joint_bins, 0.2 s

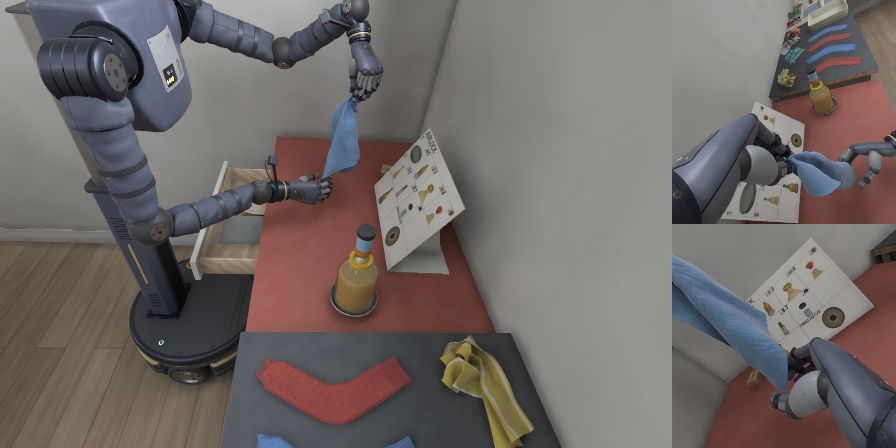R joints 5 11 -49 87 -73 -22 170, 498 76 897, 45 87 -21, 89 -46 0, 25, tips 15 27 125, 21 67 125, 4 67 125, -13 68 121, -27 70 109. L joints 63 25 -35 88 74 -93 -12, 576 98 1168, -10 -6 -99, -51 86 0, 0, tips 15 -38 125, 21 -50 126, 4 -49 126, -12 -47 121, -27 -49 109. Torso joints 808. Base. Camera 492 -847 1572, 5 73 -69, 100 1 8

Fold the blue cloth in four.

128 129 128 131 134 127 122 65 128 128 128 128 128 128 128 128 128 128 128 128 128 128 128 128 128 128 128 128 128 128 0 128 128 128 128 128 128 128 128 128 128 128 128 128 128 128 128 128 128 128
